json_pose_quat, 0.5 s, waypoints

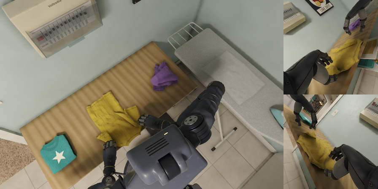R 301 -123 65, 47 21 -86, 68 53 50, 43, tips 15 18 124, 21 76 125, 4 75 125, -13 76 121, -28 78 109. L 304 112 66, 46 -23 -86, -65 57 -50, 42, tips 15 -18 125, 21 -75 125, 4 -76 125, -12 -76 122, -27 -78 109. Base. Camera 83 70 1266, 30 -24 -92, -63 -78 0
{"right": {"position": [0.301, -0.123, 0.065], "rotation": [0.168, 0.437, 0.860, 0.205], "gripper": 0.043, "thumb": [0.015, 0.018, 0.124], "index": [0.021, 0.076, 0.125], "middle": [0.004, 0.075, 0.125], "ring": [-0.013, 0.076, 0.121], "little": [-0.028, 0.078, 0.109]}, "left": {"position": [0.304, 0.112, 0.066], "rotation": [0.165, -0.414, 0.871, -0.208], "gripper": 0.042, "thumb": [0.015, -0.018, 0.125], "index": [0.021, -0.075, 0.125], "middle": [0.004, -0.076, 0.125], "ring": [-0.012, -0.076, 0.122], "little": [-0.027, -0.078, 0.109]}, "base": [0.000, 0.000, 0.000]}

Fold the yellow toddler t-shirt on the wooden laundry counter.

{"right": {"position": [0.429, -0.168, 0.099], "rotation": [0.022, 0.309, 0.949, 0.055], "little": [-0.027, 0.077, 0.109]}, "left": {"position": [0.402, 0.186, 0.102], "rotation": [0.020, -0.297, 0.952, -0.067], "thumb": [0.015, -0.019, 0.125], "middle": [0.004, -0.075, 0.125], "ring": [-0.013, -0.076, 0.122], "little": [-0.027, -0.078, 0.110]}}
